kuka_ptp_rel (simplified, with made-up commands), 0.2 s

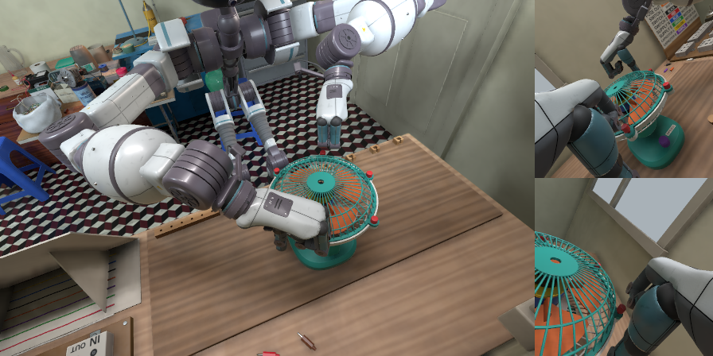R joints 128 39 -81 82 96 -47 -8, 932 -72 994, 19 21 -96, 63 72 28, 45, tips 22 -14 152, 31 54 79, 8 49 80. L joints 148 54 -102 127 58 -52 60, 714 76 994, 26 -13 -96, -84 45 -29, 44, tips 22 14 152, 30 -52 80, 7 -50 80. Torso joints 275. Base. Camera 1143 -180 1454, -67 14 -73, 35 93 -13

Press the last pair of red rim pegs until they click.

R: PTP_REL {A1 -0.20, A2 -0.12, A3 0.17, A4 -0.09, A5 0.28, A6 0.07, A7 -0.56}
R: GRIP(45.3)
L: PTP_REL {A1 -0.14, A2 0.16, A3 -0.01, A4 0.05, A5 -0.12, A6 0.11, A7 -0.04}
L: GRIP(43.7)
